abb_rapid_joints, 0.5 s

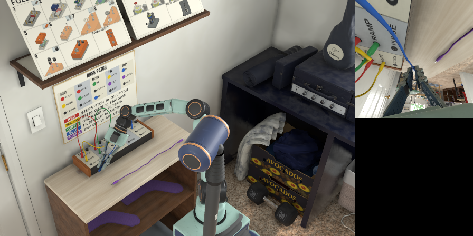R joints 38 48 63 90 3 58 68, 543 205 72, -7 69 -72, -86 -41 -31, 9. Torso joints 223. Base. Camera -744 1004 1532, 55 -56 -62, -70 -71 1
MoveAbsJ [38.5,47.6,62.6,90.0,3.3,57.9,67.9], vmax, fine, tool0;
g_MoveTo 9.1;
Set_torso [223.2];
Set_base [0.0,0.0,0.0];

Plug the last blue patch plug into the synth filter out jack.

MoveAbsJ [43.6,42.9,68.8,92.5,-3.0,55.2,54.8], vmax, fine, tool0;
g_MoveTo 0.0;
Set_base [0.0,-0.2,0.0];
